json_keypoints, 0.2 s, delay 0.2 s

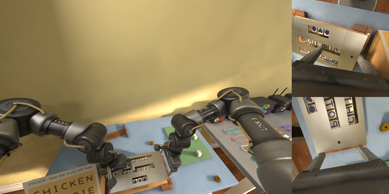R 370 -174 61, 0 20 -98, 100 0 0, 100. L 370 64 80, 0 -25 -97, -1 97 -25, 110. Base. Camera 138 -17 667, 83 -16 -54, -19 -98 0
{"right": {"points": [370.2, -197.6, 179.1, 310.1, -174.3, 61.4, 430.2, -173.8, 61.4]}, "left": {"points": [370.0, 94.6, 196.2, 369.6, 126.9, 63.6, 370.5, 1.2, 96.7]}, "base": [0.0, 0.0, 0.000]}

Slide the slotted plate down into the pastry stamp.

{"right": {"points": [366.9, -193.8, 180.9, 306.8, -168.9, 63.5, 426.9, -168.2, 63.7]}, "left": {"points": [367.1, 92.6, 197.3, 366.6, 121.9, 64.1, 367.5, -2.6, 99.6]}}
